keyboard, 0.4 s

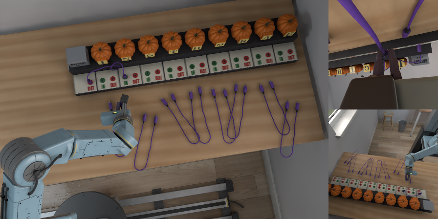R -153 1154 197, -10 68 73, -99 -1 -13, 11. Base. Camera 1200, 0 99 15, 100 0 0

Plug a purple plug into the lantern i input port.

> a7 r45 i2 q12 l11 x11
